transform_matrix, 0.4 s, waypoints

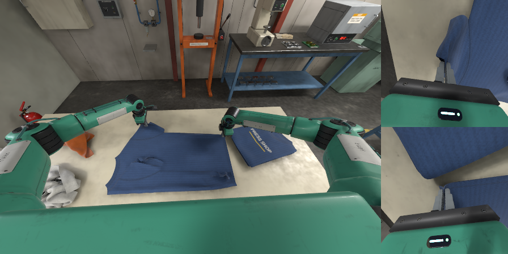R 598 -244 836, 11 0 -99, -99 1 -11, 5. L 684 266 870, 11 0 -99, -99 0 -11, 4. Base. Head -3 52. Camera 132 -4 1524, 62 -3 -79, -5 -100 0
right matrix: -0.011 -0.994 0.109 0.598 -1.000 0.011 -0.003 -0.244 0.002 -0.109 -0.994 0.836; gripper: 0.005
left matrix: -0.002 -0.994 0.105 0.684 -1.000 0.002 -0.001 0.266 0.000 -0.105 -0.994 0.870; gripper: 0.004
base: 0.000 0.000 0.000
head: -0.050 0.900

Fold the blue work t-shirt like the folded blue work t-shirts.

right matrix: -0.011 -0.981 0.196 0.584 -1.000 0.010 -0.002 -0.244 0.000 -0.196 -0.981 0.851
left matrix: -0.002 -0.983 0.186 0.641 -1.000 0.001 -0.004 0.266 0.003 -0.186 -0.983 0.905
head: -0.052 0.899
